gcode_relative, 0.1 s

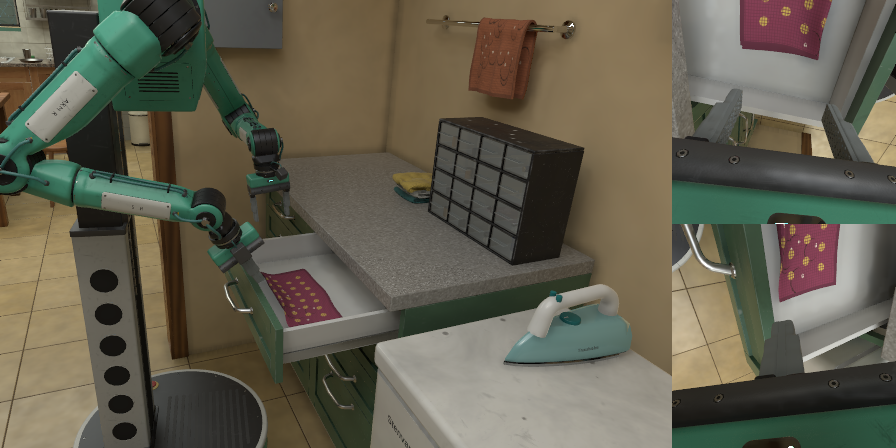R 239 -255 917, 49 14 -86, 83 22 51, 0. L 307 54 949, 10 1 -100, -98 -17 -10, 80. Base. Camera 151 -1316 1485, 23 90 -38, 97 -23 5

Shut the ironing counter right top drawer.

T1 G91 G1 X-10.8 Y-1.4 Z-4.8 A1.0 B-3.5 C0.8 S0.0
T2 G91 G1 X0.1 Y4.2 Z6.0 A0.1 B-0.3 C0.0 S84.7
